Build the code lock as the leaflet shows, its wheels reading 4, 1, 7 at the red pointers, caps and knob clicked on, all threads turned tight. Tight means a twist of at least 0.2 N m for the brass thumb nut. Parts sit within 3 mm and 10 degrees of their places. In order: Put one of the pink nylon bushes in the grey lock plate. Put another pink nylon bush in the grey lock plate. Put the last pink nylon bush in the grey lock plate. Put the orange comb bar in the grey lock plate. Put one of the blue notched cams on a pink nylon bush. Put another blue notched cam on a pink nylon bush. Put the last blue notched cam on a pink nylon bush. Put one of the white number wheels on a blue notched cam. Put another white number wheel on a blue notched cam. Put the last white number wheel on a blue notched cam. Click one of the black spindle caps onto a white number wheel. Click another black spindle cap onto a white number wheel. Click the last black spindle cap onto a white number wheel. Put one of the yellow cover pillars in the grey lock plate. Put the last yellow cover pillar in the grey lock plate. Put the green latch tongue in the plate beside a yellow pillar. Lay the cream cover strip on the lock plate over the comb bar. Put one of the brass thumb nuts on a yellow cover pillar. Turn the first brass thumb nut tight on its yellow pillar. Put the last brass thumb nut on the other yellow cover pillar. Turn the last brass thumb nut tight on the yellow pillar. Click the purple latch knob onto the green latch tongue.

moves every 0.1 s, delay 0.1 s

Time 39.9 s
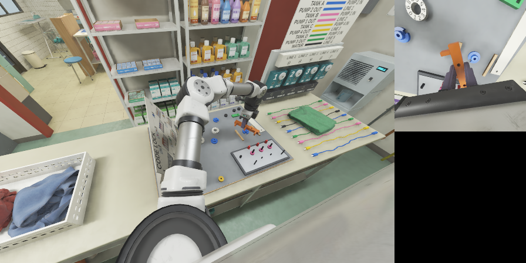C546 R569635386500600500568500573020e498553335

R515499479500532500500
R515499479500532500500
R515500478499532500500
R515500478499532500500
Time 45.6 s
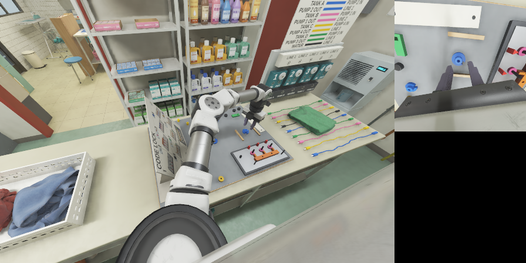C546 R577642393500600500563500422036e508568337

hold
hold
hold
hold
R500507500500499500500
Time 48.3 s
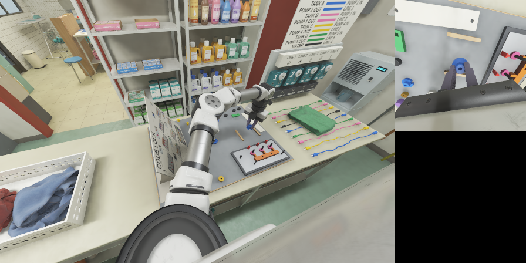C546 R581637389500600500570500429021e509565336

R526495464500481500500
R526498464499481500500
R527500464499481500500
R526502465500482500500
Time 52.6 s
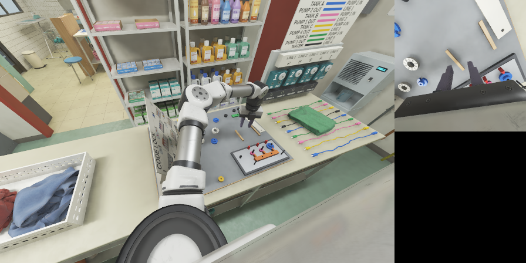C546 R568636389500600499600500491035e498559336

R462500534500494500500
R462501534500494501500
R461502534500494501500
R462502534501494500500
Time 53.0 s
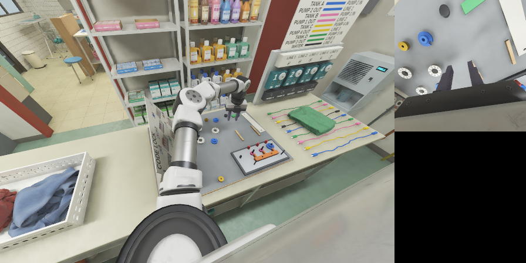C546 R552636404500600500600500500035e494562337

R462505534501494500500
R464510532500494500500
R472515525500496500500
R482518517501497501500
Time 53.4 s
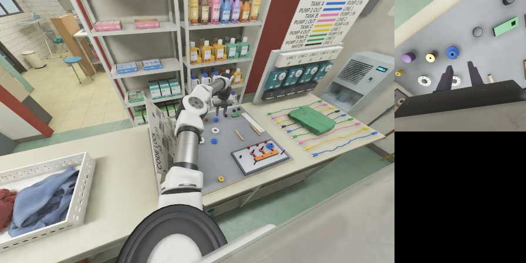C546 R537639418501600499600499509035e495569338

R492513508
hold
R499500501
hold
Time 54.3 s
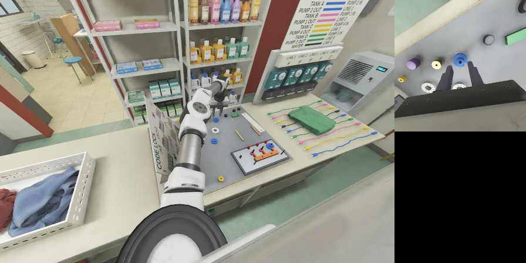C546 R533644421500600500599500510035e498574338

R501516500
R500514500500501499500
R500512500
R500510500500500500500
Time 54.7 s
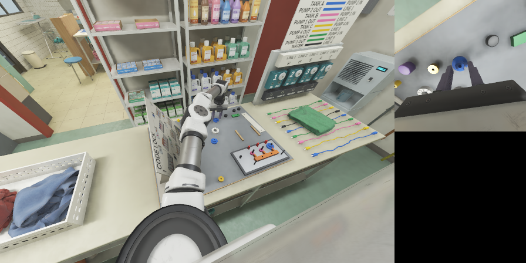C546 R533650421500600500600500510035e499578338

R500507499
R500503500
hold
R500500500500500500476
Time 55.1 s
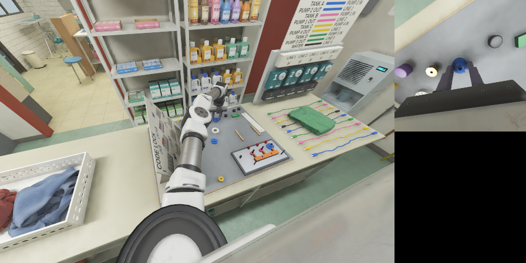C546 R533652421500600500600500510035e499579338

hold
hold
hold
hold
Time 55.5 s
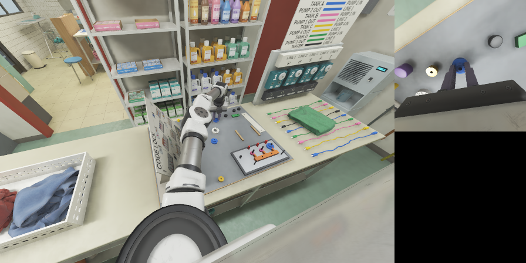C546 R533652421500600500600500510021e499579338

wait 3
R500484500
R502469498
R507461488500502500500
R514464476499504500500e474464496
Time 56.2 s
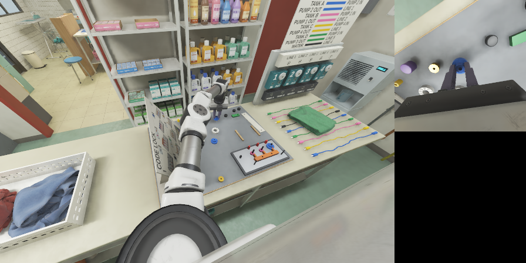C546 R533646421500600500600500510021e498575338

R520473465499505500500e474463495
R524484457499506500500
R526493453499507500500
R527497453499507499500
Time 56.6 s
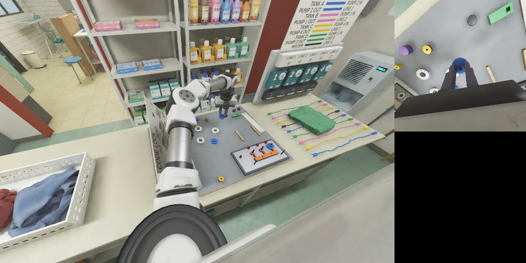C546 R541634407500600500600500503021e487561337

R528499453499507499500
R528500454499507500500
R528500453499507500500
R528500453499507500500
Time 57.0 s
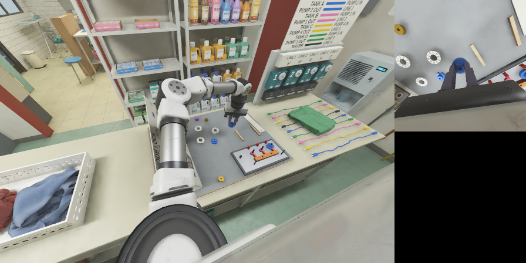C546 R552633388500600500600500492021e483553335

R527500453499507500500
R527501454499508499500
R527502454500508500500e506502501
R526502455500507500500e508507503
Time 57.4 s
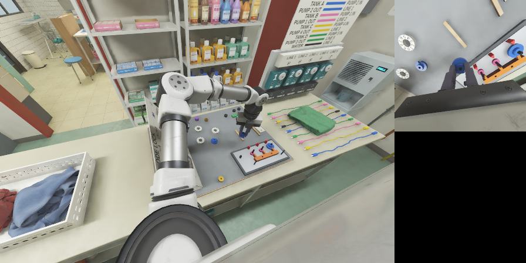C546 R564633368500600500598500481021e484549333

R523504461499505500500e511504502
R518505471499504500500
R510504484500503500500
hold
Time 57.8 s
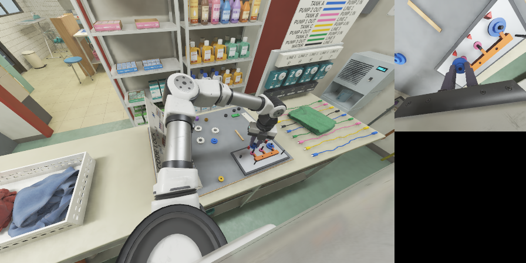C546 R573634351500600499596500473021e489550334

hold
hold
R500505500500499500500
R500510500500498499500
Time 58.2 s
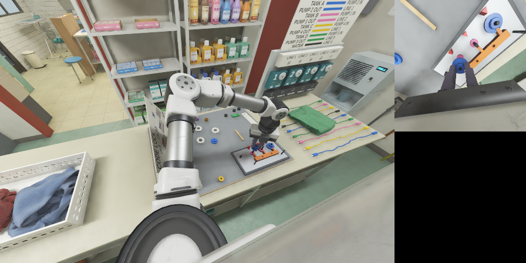C546 R574635350500600500596500472021e489550334

R500510500
R500507501
R500507500
R500510500
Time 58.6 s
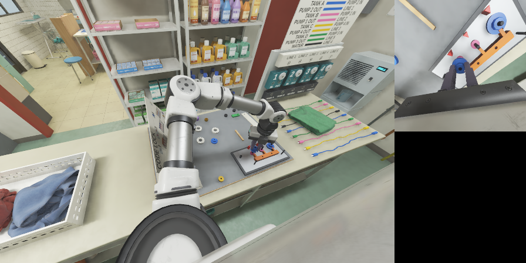C546 R574639350501600500597499474021e489552335

R500513500
R500515500
R500512500501500500500
R500508500
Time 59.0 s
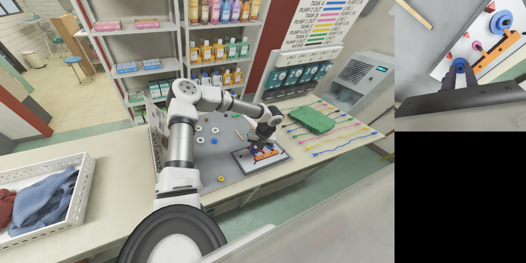C546 R574644350501600500597499474021e490555335

hold
hold
R500501500
hold
R500501500500500500514
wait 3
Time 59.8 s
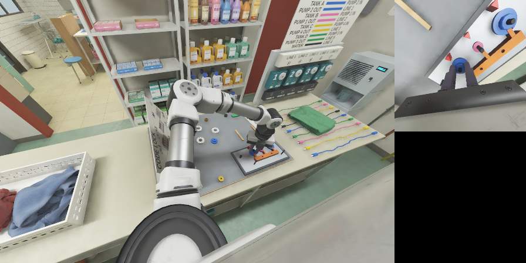C546 R574646350501600501597499474021e490555336

hold
hold
hold
hold
R497485500
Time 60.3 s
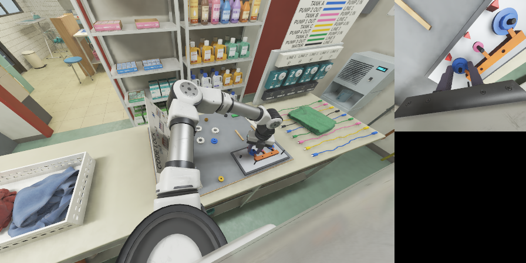C546 R574646350501600501597499474035e490555336

R492472500
R474472501
R457483501499501500500e456492492
R447492502e447503491
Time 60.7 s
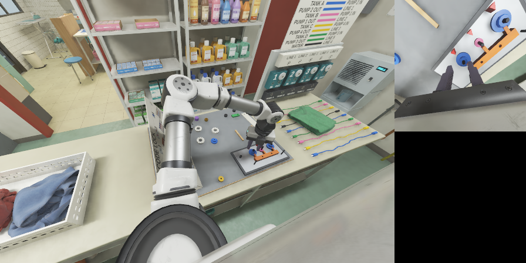C546 R569637350501600501596499474035e485550334

R445498501e448504488
R446500501500501501500
R446500501
R445500501
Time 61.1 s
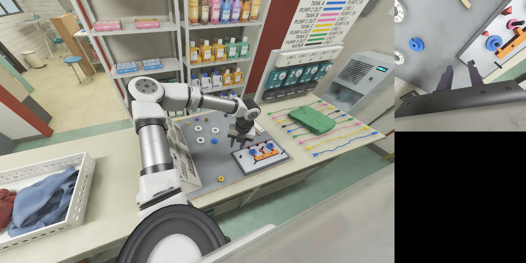C546 R547635351501600500596499473035e463550329

R445500501499501500500
R445501501e453513475
R445501501500501500500e455517473
R445501502500501500500e461509470
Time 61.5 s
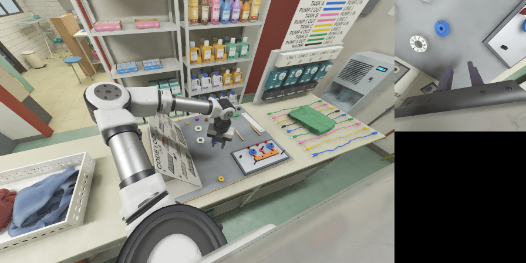C546 R523635352501600500596499471035e443551319

R447500502500501501500e466501468
R451500501500501501500e472499470
R457500501
R474500501
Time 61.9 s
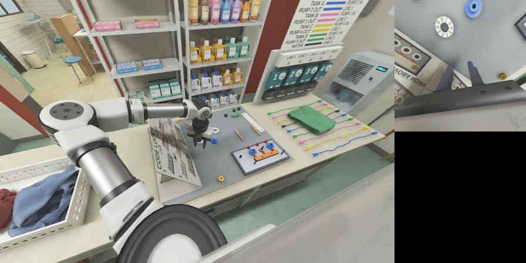C546 R501635353501600500595500470035e427553306

R491500500
hold
hold
hold
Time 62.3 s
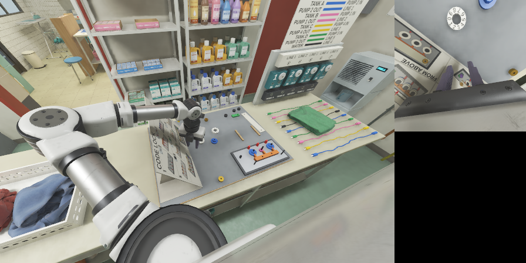C546 R494636353500600500595500470035e424553302

hold
B499497500
B499493500
B499488500
B498484499
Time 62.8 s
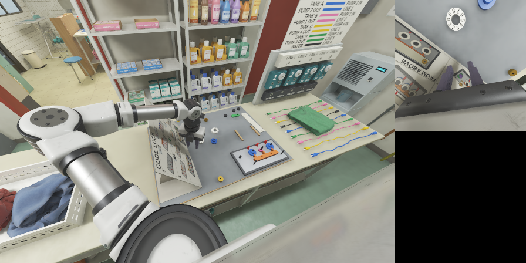C546 R494636353500600500595500470035e424552302

B497479499
B497475499
B497471500
B496468499
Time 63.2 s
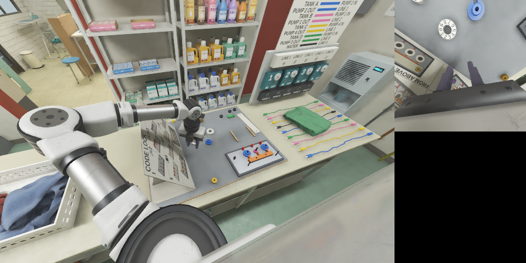C546 R494635353500600500595500470035e424553302

B495465499
B495462499
B495459499
B495457499
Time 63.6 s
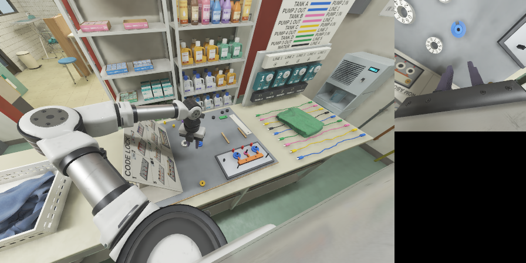C546 R494635353500600500595500470035e424553302

B494456499
B494456499
B494456499
B495456499
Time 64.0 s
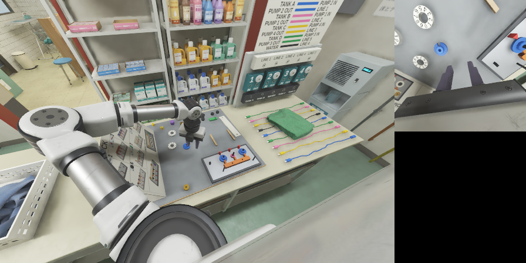C546 R494636353500600500595500470035e424552302

B495456499
B495458499
B495460499
B495462499
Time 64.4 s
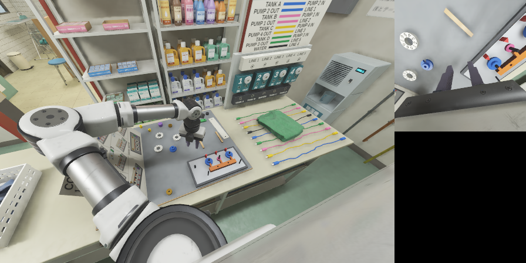C546 R494636353500600500595500470035e424552302

B495465499
B496468499
B497472499
B497476499
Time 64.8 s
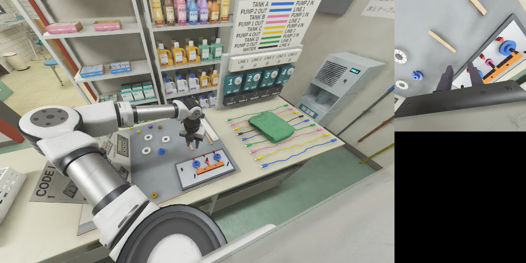C546 R494636353500600500595500470035e424552302

B497480500
B498484500
B499489500
B499494499
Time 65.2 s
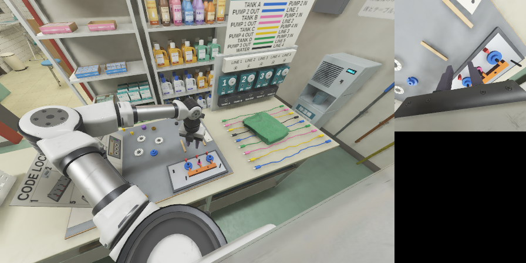C546 R494635353500600500595500470035e424552302

hold
hold
hold
hold
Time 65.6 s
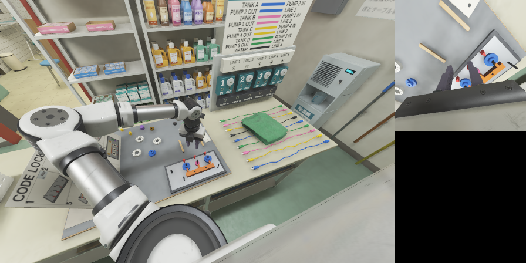C546 R494635353500600500595500470035e424552302

hold
R484500500
R468500500
R456500501
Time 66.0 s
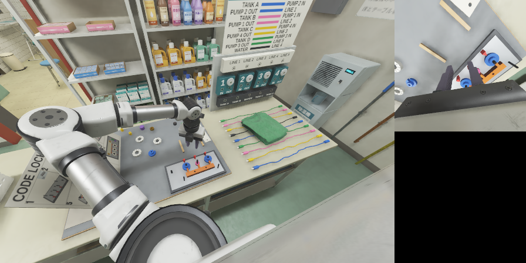C546 R492636353500600500595500469035e423552300

R451500501
R448501501500501500500
R448501501
R449501501
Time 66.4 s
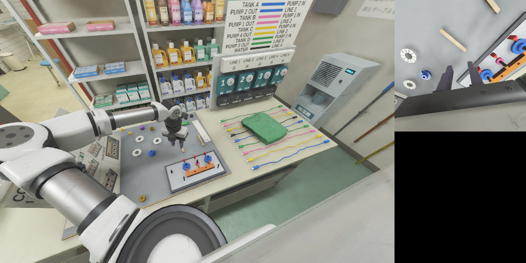C546 R472636354500600500595500469035e415553288

R449502501
R449506501
R451509500
R461514500500501501500
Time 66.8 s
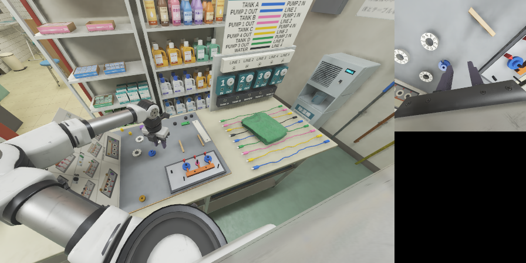C546 R450637354501600500595500469035e410555277

R473517500
R487512501
hold
hold
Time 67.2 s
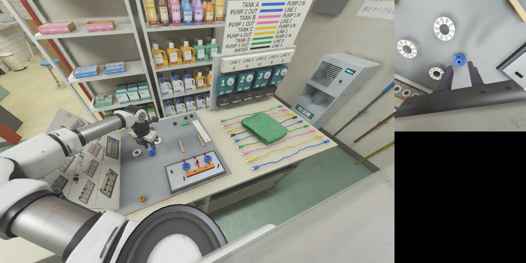C546 R438643354500600500595500468035e408559273

hold
R500510500
R500519500
R500522500
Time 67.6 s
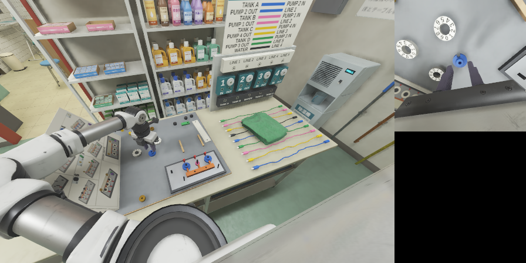C546 R438645355500600500595500468035e407560274

R500518500
R500510500
hold
hold
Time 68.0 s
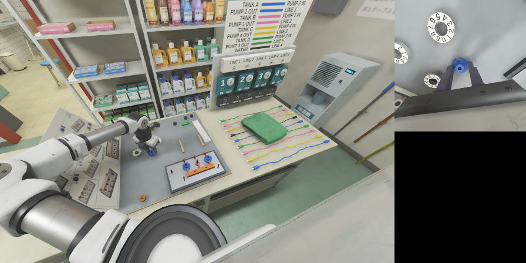C546 R438651355500600500595500468035e407563275

R500500500500500500476
hold
hold
hold
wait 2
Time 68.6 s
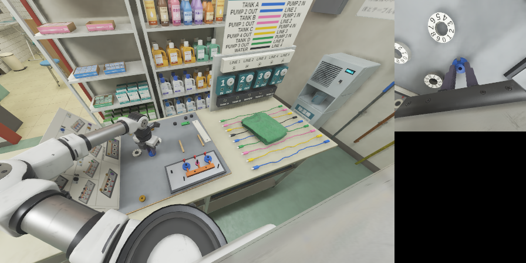C546 R438651355500600500595500468021e407563275

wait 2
R500485500
R502470500500502500500
R511464497500512500500
R520469494499522500500
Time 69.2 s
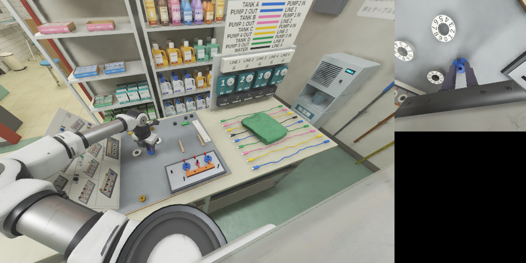C546 R438645355500600501594500467021e408560274

R525478493499528500500
R528487493499531499500
R529492492500532499500
R528495492500532500500
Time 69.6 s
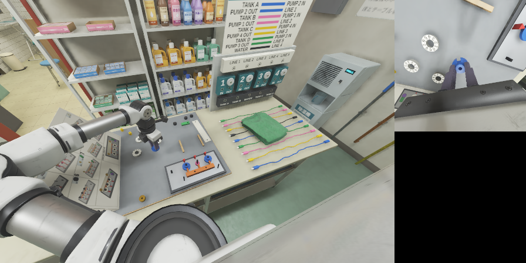C546 R448635352500600500575500434021e409555274

R528496492500531500500
R528497492499531499500
R528499492499531499500
R528500492500531500500
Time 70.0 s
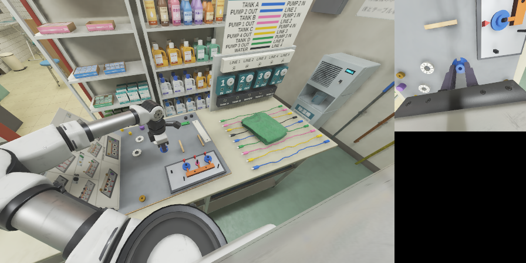C546 R460633348500600500538500407021e409555276

R528500492500531500500
R528500492500531499500
R528500492500531499500
R528500492500532500500
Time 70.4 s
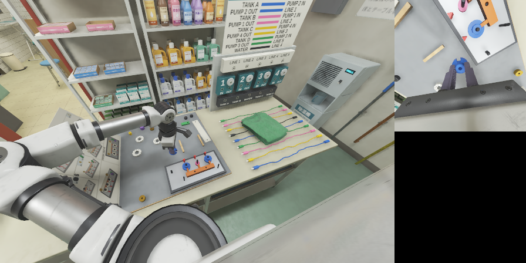C546 R471633345500600500492500400021e411557281

R527500492500532500500
R528500493500531500500
R528500492500531499500
R528501492500531499500
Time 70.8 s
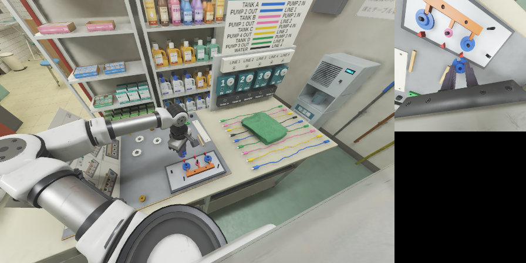C546 R483633341500600500448500415021e413558287

R527501492500531500500
R527502493500530500500
R524503493500527500500
R519504494500521500500
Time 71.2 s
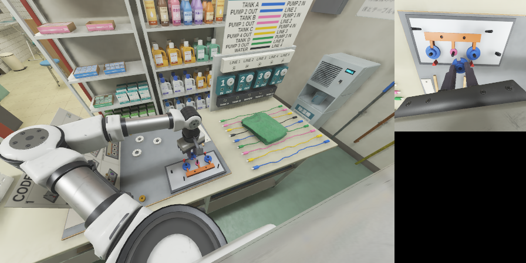C546 R495634338500600500416500446021e417559295

R510502497500512500500
hold
R500500500
R500500500
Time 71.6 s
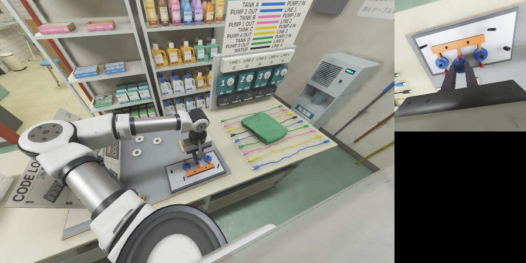C546 R500635336500600500406500465021e420560299

R500501500
R500505500500498500500
R499509499500497500500
R499509499
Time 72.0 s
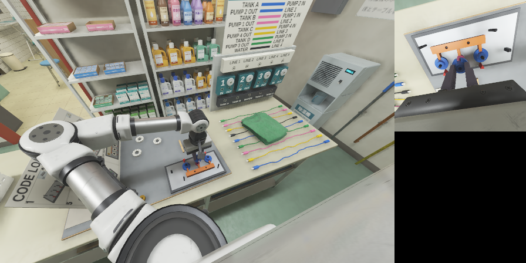C546 R500636336500600500407500463021e420561299

R500507500
R500508500
R500510500
R500512500
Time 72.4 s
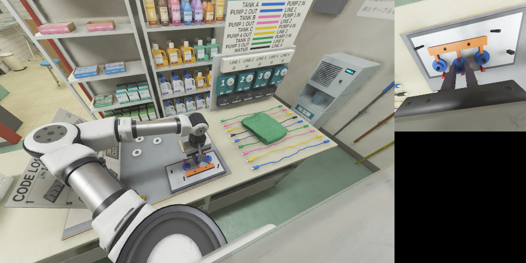C546 R500640336500600500408500462021e419562299

R500514500
R500512500
R500508500
R500504500
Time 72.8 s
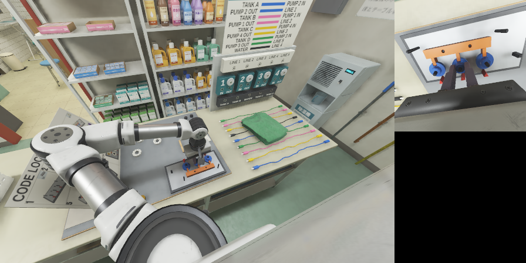C546 R500645336500600500408500462021e420565300

hold
hold
R500501500500500500514
hold
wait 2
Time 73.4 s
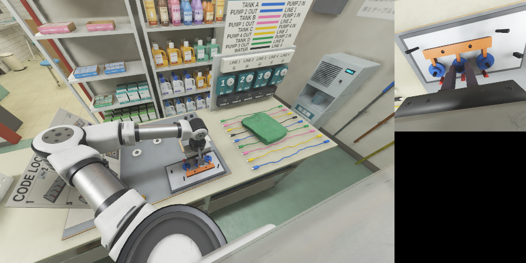C546 R500645336500600500408500462024e420566301

hold
hold
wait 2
R497486502500498500500
R492473505500496500524
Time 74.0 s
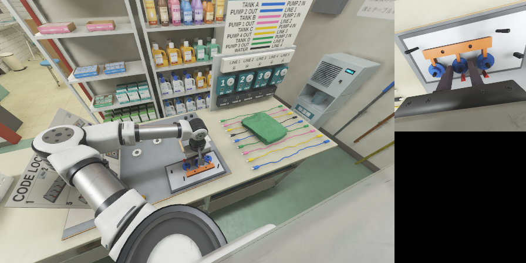C546 R500645336500600500408500462035e420566301

R481475512500490500500
R470485519500484500500
R464493524500480500500e489501482
R463497524500480500500
